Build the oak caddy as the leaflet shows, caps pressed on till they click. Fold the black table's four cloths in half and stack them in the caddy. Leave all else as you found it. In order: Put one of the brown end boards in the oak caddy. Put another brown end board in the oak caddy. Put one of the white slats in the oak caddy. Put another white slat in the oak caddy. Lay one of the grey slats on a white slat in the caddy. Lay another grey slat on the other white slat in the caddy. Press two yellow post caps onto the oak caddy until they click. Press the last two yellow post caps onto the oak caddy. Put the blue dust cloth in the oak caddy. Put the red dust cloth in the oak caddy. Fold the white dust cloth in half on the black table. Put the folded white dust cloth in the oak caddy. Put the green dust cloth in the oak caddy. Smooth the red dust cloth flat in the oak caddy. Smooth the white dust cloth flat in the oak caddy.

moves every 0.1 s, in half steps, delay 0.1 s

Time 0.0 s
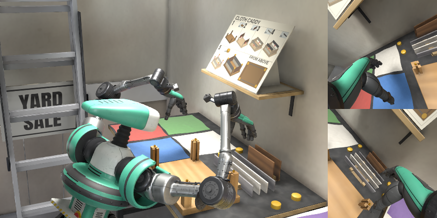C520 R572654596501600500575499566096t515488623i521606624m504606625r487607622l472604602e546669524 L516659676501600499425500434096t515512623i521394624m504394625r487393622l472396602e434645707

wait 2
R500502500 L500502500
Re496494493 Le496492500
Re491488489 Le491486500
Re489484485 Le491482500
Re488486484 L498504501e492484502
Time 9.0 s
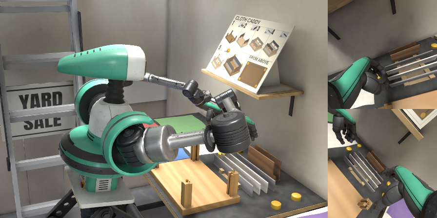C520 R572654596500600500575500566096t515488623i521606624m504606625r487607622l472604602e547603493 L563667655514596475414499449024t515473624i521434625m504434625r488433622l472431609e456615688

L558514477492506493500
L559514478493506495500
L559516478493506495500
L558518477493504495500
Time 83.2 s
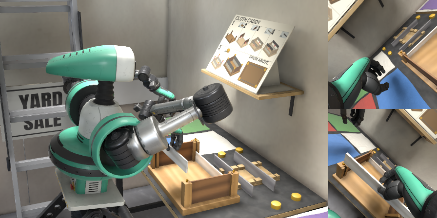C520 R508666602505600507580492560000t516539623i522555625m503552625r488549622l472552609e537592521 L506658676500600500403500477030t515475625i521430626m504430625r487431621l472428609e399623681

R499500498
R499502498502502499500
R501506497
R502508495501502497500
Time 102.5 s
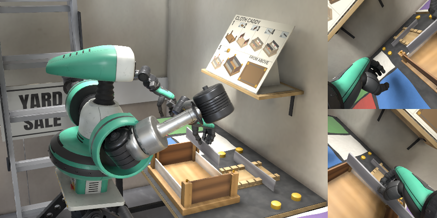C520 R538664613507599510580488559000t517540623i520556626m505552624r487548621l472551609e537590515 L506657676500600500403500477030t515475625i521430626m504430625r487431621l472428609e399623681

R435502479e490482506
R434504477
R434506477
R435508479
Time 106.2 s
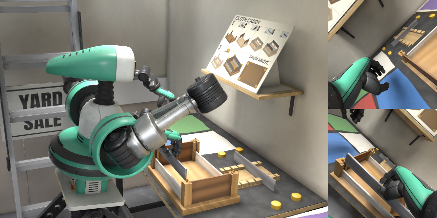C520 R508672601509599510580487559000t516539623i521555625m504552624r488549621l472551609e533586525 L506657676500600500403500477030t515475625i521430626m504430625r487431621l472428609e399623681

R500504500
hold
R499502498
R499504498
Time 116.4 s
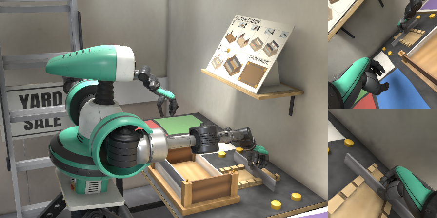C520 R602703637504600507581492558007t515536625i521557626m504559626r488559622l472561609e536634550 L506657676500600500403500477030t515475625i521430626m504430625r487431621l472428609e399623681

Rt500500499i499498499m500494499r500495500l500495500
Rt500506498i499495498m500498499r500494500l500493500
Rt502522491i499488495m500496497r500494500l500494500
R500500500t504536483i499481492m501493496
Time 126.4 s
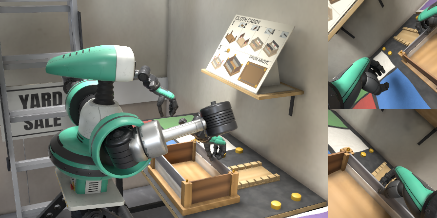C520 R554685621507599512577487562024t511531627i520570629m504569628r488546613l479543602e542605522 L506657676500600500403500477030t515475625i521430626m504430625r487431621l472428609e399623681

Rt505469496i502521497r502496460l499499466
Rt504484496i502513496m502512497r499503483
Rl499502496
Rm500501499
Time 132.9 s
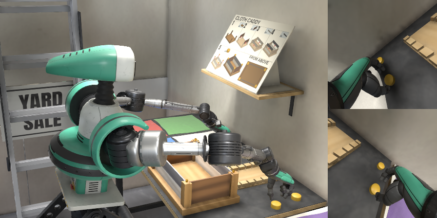C520 R612703576500600500592500539041t516521624i524576625m506577625r490540565l479539559e545620502 L575702683500600500408500460047t515484624i523422625m506422625r490460566l479461560e468642674

R499512498 L500510500
R499510498 L500510500
R500510500 L500510500
R500510500 L500510500
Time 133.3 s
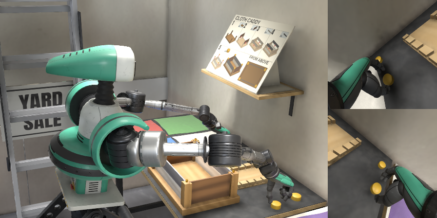C520 R612706576500600500592500539048t515515625i524579626m506578625r490540566l479539560e545621502 L575704683500600500408500460047t515485624i523422625m506422625r490460566l479461560e468643674

R500510500 L500510500
R500510500 L500510500
R498510501 L499510498
R498510501 L499510498
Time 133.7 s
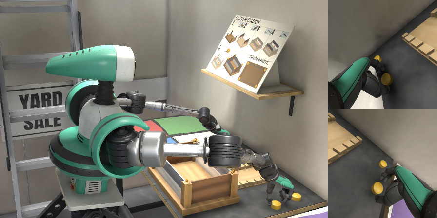C520 R612708576500600500592500539048t515515625i524579626m506578625r490540566l479539560e545622503 L575707683500600500408500460047t515484624i523422625m506422625r490460566l479461560e469644673

R500510500 L500510500
R500510500 L501510502
R500510500 L500508500
R500508500 L500506500
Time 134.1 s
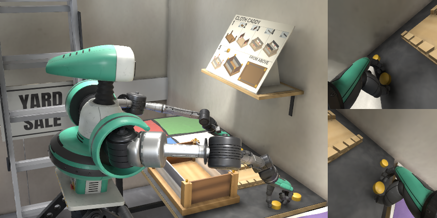C520 R612710576500600500592500540048t515515625i524579626m506578625r490540566l479539560e545623504 L575709683500600500408500460047t515484624i523422625m506422625r490460566l479461560e469645673

R500504500 L500504500500502500500
hold
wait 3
Rt500505500i500496500m500497501 Lt500496500i500503500m500503500
Rt500510500i500490500m500492501 Lt500491500i500509500m500509500
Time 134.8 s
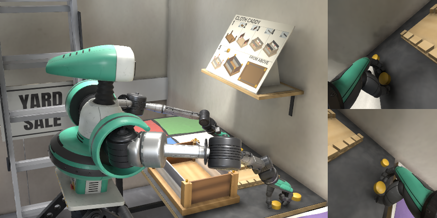C520 R612711576500600500592500539048t515515625i524579626m506578625r490540566l479539560e546624504 L575710683500600500408500461047t515484624i523422625m506422625r490460566l479461560e469645672

Rt500513500i500487500m500488500 Lt500488500i500512500m500512500
Rt500502499i500498499m500498499 Lt500495500i500505500m500505500
Rt501513497i499494498m500495498r500500499l500500499 Lt501488497i500505498m500504498r500499499l500499499
Rt503529490i498487495m499489495r500500497l500500497 Lt503472491i499511496m500510495r500500497l500500498
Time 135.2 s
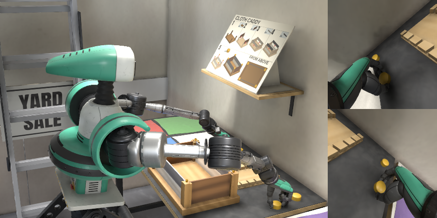C520 R612711576500600500592500539033t515522625i524570626m506570626r490540566l479539560e546624504 L575710683500600500408500461033t515478625i524430626m506430626r490460566l479461560e469645672

Rt505539484i498480494m499482493l501500497 Lt504460484i498518494m499517493l500500497
Ri498480494r500500497 Lt504463484i498519494r500500497l501500497
Rt504536485i497478494m500481493r500500497l501501497 Lt504462484i497521493m499520492r500500497
Lr500500497l501499498
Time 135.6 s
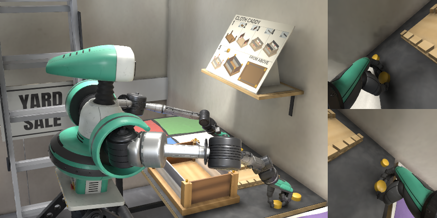C520 R612711576500600500592500539028t515527623i524570625m506570624r490540563l479539557e546624504 L575710683500600500408500461029t515474624i524430625m505430625r490460563l479461557e469645672

Rr500500497l500500498 Li496522493r500500497l500500498
Ri497479493m499482493r500500497l500500498
Rt504535486i498480494m499483493l500500498 Lt504464485i497521494m501518493r500500497l500500498
Rt504533487i498481494m499484494r500501497l500501498
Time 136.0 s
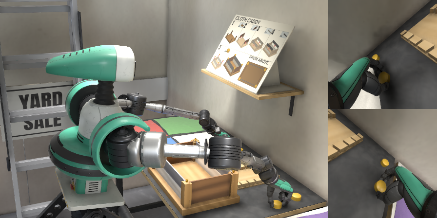C520 R612711576500600500592500539028t515526624i524570625m507569625r490540560l479540554e546624504 L575710683500600500408500461029t515474624i523430625m504430624r491460560l479461554e469645672

Rt503532488i498482495m499485494l500501498 Lt503466486i498519494r499499498l500499498
Rt503531489 Lt503467487i498519494m501517494
Rt503530489i497483495m500486495r499501499l500501499 Lt503468487m501516494l500499499
R499498498t504533487i497481494m500484494 L499496498t503465486i497519494m501517493r500499499l500499499
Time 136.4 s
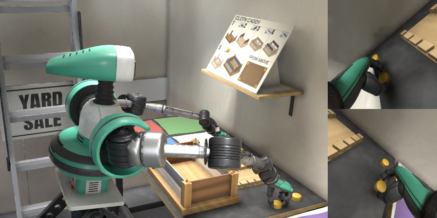C520 R612711576500600500592500539028t515526624i525570625m506569625r490541557l478541551e546624504 L575710683500600500408500461029t515474624i525430625m505430625r490459557l479460552e469645672

R499488498t504536485i497480494m500483493r499502499 L497488499t504463484i496521493m500519492
R500476500t504537484i497479493 L498474501r500499499l500499499
R500462500 L501456502r500498499
R498452501t505537484m499482492 L500444500
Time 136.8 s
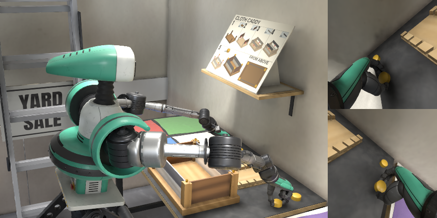C520 R612709576500600500592500539028t515526624i524570625m506569625r490542556l478542551e545623503 L575708683500600500408500461029t515474624i525431625m505430625r490459557l478459551e468645673

R496442500500502500500 L494436497498500501500e487472514
R490438499500504500500 L485432494498504501500e483468519
R485438497500504500500 L476432490500508500500e472470523
R476440495500506500500 L469436485500510500500
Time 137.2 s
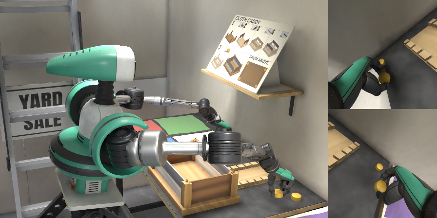C520 R611697576500600500592500538028t515526624i524570625m506569624r490543556l478542551e544617500 L574694683500600500407500462029t515474624i524430625m504430625r490457556l478458551e466639676

R469444494500510500500 L462440482498512501500
R467446493500510500500 L459444480498516501500
R464448493498510501500 L459446480498516501500
R464450493498512501500e486468483 L459446480498516501500
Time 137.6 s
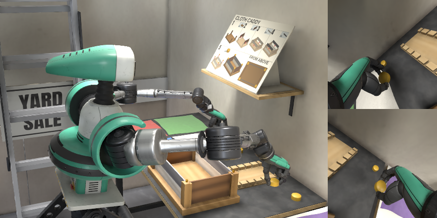C520 R605685575501600500595499532028t515526624i524570625m506569624r490543556l478542551e542611494 L566681679500600500404500471029t515474624i524430625m504430625r490457556l478458551e458634681

R460452495501514502500 L455450477498520501500
R458454494501514502500 L450456475500522500500
R452458492500516500500 L448466472500526500500
R448464493500518500500 L447476470498528501500
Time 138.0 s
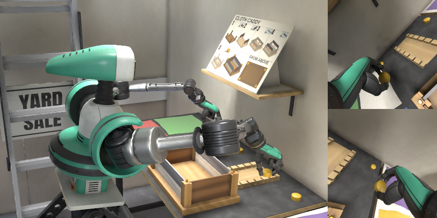C520 R596674573500600500597500523028t515526624i524570625m506569624r490543556l478542551e539605490 L556670674500600500401500485029t515474624i524430625m504430625r490457556l478458551e448631685

R443476493498522501500 L448486472498528501500
R440486495498524501500 L450492473498530501500
R439492497500524500500 L450498473498530501500
R439498497500526500500e497482511 L450500473498530501500
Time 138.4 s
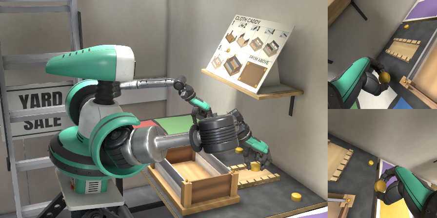C520 R584669571501600500600499507028t515526624i524570625m506569624r490543556l478542551e537601488 L544667667501600500400501507029t515474624i524430625m504430625r490457556l478458551e438630687

R439500497499526503500 L452500472498530501500e461492504
R438500496499526503500 L452502472498528501500
R436500497500526500500 L452498472498528501500
R438502496500526500500 L450500473498530501500
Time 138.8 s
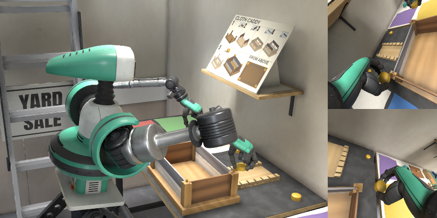C520 R571668570500600500599500487028t515526624i524570625m506569624r490543556l478542551e537598490 L534667661501600500404501529029t515474624i524430625m504430625r490457556l478458551e429629688

R439500497498526501500 L450498473500530500500
R439500497498526501500 L452500472500528500500
R439500497499524503500 L452500472498528501500
R438500496499524503500 L450500473499530503500
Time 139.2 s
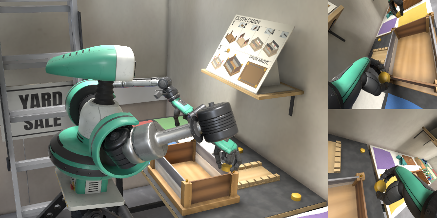C520 R557669569501600500595499468028t515526624i524570625m506569624r490543556l478542551e538596495 L523667655501600500413501549029t515474624i524430625m504430625r490457556l478458551e422628687

R436502497500526500500e501484534 L450500473499530503500
R438504496500526500500 L449500471498530501500
R437504494498522501500 L447502470498528501500i496522492m501519492
R437506494499520503500 L444504469500528500500
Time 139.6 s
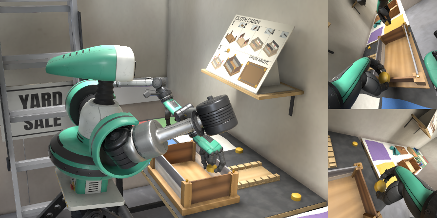C520 R543669568501600500587499450028t515526624i524570625m506569624r490543556l478542551e538593502 L512667649500600500426500568029t515474624i524430625m504430625r490457556l478458551e415627686

R440512490501518502500e497490531 L442510466500526500500
R443516488501514502500e490476531 L442514466498520501500
R451514491500510500500e492480530 L449514471498514501500
R459512493500506500500e496492525 L459514480500510500500
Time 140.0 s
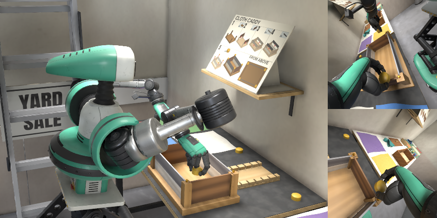C520 R530672566500600500579500439028t515526624i524570625m506569624r490543556l478542551e537591509 L500669642500600500440500580029t515475624i523430625m505430624r490457556l478458551e407625684

R472510495499504503500t503537484m500483493 L472512486498506501500
R484506495499504503500 L483506491498504501500
L494502494
hold
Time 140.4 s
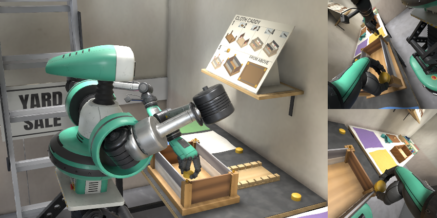C520 R524674564500600500577500436028t514526624i524570625m506569624r490543556l478542551e537590513 L493672638500600499445501583029t515475624i523430625m505430624r490457556l478458551e402624683

L500500500
hold
hold
Lt503462484i498522493m501518493
R498502501 L500500500
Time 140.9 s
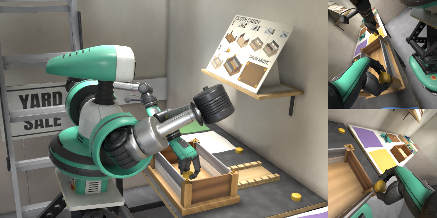C520 R523674564500600500577500436028t514526624i524570625m507569624r490543556l478542551e537590513 L493672638500600499445501584029t515475624i523430625m505430624r490457556l478458551e402624683

Rt506537484 L498502501
R498504501 L498506501
R497506502 L498508501
R497506502 L498508501
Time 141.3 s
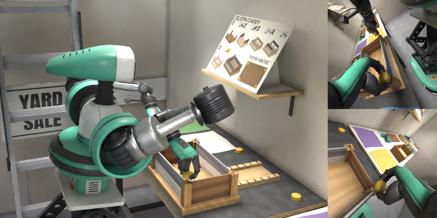C520 R523675564500600500577500436028t515526624i524570625m507569624r490543556l478542551e537590513 L493673638500600499445501584029t513475624i524431625m507430625r490457556l478458551e402624682

R498504501 L499506503
R498504501 L498504501
L498504501t507462484
hold
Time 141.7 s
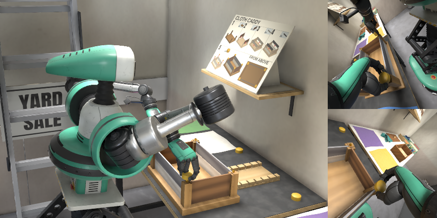C520 R523676565500600500577500436028t515526624i524570625m507569624r490543556l478542551e537590515 L492674638500600499445501584029t513475624i524431625m507430625r490457556l478458551e401624682

hold
hold
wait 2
L502500499
L502502499
